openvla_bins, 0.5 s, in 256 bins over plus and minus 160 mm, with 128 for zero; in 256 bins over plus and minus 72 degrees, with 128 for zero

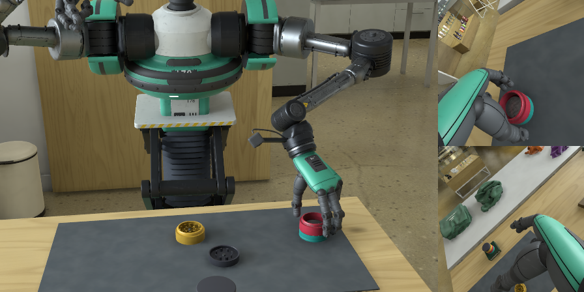R -213 -245 1002, 70 66 -27, -67 47 -57, 96, tips 15 -12 123, 24 105 124, 6 106 125, -10 40 66, -22 39 60. L 193 153 1129, 1 93 36, -57 -29 77, 80, tips 15 1 124, 24 -94 125, 7 -94 125, -10 -40 66, -22 -39 59. Camera 590, -1 -93 -36

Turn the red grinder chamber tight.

128 128 128 128 128 128 255 128 128 128 128 128 128 128 128 128 128 128 128 128 128 128 129 127 127 126 29 89 189 128 124 128 128 132 128 128 132 128 128 128 128 128 128 128
